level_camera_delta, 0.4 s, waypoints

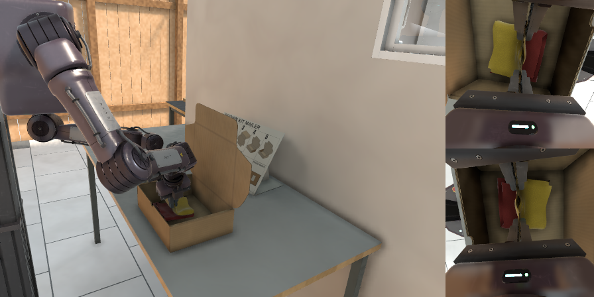R -146 597 1014, -6 93 37, 84 -16 53, 4. L -188 596 1084, 22 97 -5, -84 17 -52, 4. Base. Camera 1461, 2 34 94, 100 -6 0

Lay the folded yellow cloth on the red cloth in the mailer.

R495500497502500497524 L494500497502500498522
